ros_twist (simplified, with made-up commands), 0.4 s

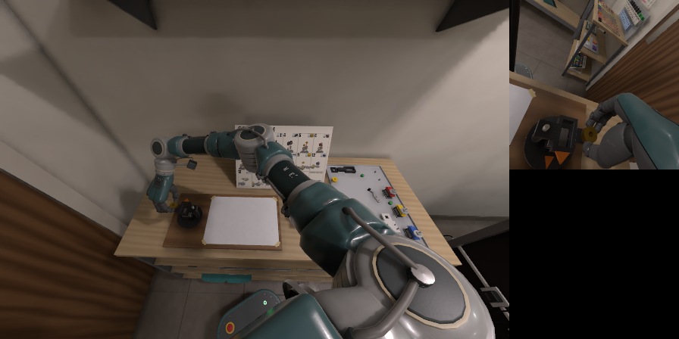R 542 81 126, 0 -1 -100, -65 76 0, 19, tips 14 30 124, 24 64 125, 7 63 125, -10 42 56, -22 42 51. Base. Head -29 50. Camera 123 -38 702, 56 -31 -77, -49 -87 0

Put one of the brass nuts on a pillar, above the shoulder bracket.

twist: {linear: {x: -0.001, y: -0.004, z: 0.001}, angular: {x: 0.00, y: 0.00, z: -1.27}}
gripper: {position: 0.003}
thumb: {thumb_x: 0.001, thumb_y: 0.010, thumb_z: -0.001}
index: {index_x: 0.000, index_y: -0.003, index_z: -0.001}
middle: {middle_x: -0.002, middle_y: -0.004, middle_z: -0.003}
ring: {ring_x: 0.000, ring_y: 0.000, ring_z: 0.000}
little: {little_x: 0.000, little_y: 0.000, little_z: 0.000}
cmd_vel: {linear: {x: 0.000, y: 0.000}, angular: {z: 0.000}}
head: {pan: 0.00, tilt: 0.00}
